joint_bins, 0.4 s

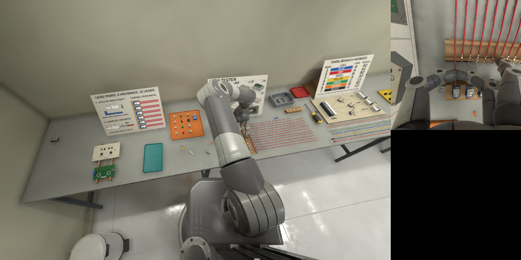R joints -18 83 -49 79 50 62 103, 641 -147 30, -7 -3 -100, -98 -19 8, 0, tips 0 -9 159, 30 96 175, 0 8 162, -30 96 176. Torso joints 910. Base. Camera 9 157 985, 53 0 -85, 1 -100 0

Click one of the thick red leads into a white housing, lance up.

127 128 128 129 128 128 128 11 128 112 135 128 146 116 128 150 139 128 145 116 128 128 128 128
